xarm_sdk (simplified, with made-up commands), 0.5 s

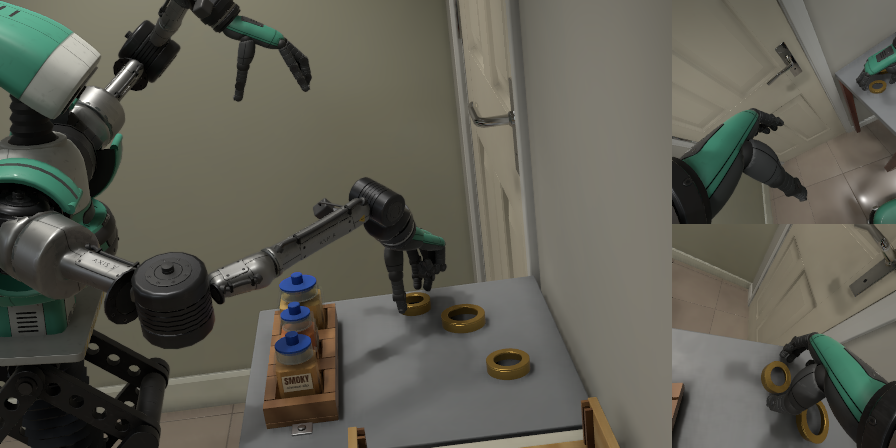R 593 -138 936, 0 0 -100, 54 84 0, 63, tips 15 8 125, 24 86 125, 7 85 126, -10 40 66, -21 39 59. L 424 169 1220, 0 0 -100, -100 0 0, 96, tips 15 12 123, 21 -106 124, 4 -106 125, -13 -107 122, -28 -104 102. Base. Camera 451 -1587 1623, 3 93 -36, 99 -8 -14
right.set_servo_cartesian([592.8, -138.2, 936.3, 180.0, -0.3, 147.3])
right.set_gripper_position(558)
right.move_thumb(14.8, 7.6, 124.5)
right.move_index(23.7, 85.9, 125.5)
right.move_middle(6.5, 85.5, 125.5)
right.move_ring(-10.3, 40.2, 65.7)
right.move_little(-21.1, 38.7, 59.3)
left.set_servo_cartesian([424.1, 169.2, 1220.3, 180.0, 0.0, -90.0])
left.set_gripper_position(850)
left.move_thumb(15.1, 12.0, 123.1)
left.move_index(21.1, -105.7, 124.2)
left.move_middle(4.0, -106.2, 125.3)
left.move_ring(-12.5, -106.9, 121.5)
left.move_little(-28.1, -104.4, 102.2)
base.move(0.0, 0.0, 0.0)

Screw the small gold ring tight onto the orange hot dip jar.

right.set_servo_cartesian([593.3, -138.8, 926.2, 179.7, 0.1, 147.2])
right.set_gripper_position(282)
right.move_thumb(15.8, 27.8, 122.7)
right.move_index(23.3, 73.5, 125.1)
right.move_middle(6.5, 72.4, 124.2)
right.move_ring(-10.3, 40.2, 63.2)
right.move_little(-20.6, 39.2, 56.8)
left.set_servo_cartesian([424.1, 169.0, 1220.3, 180.0, 0.0, -90.0])
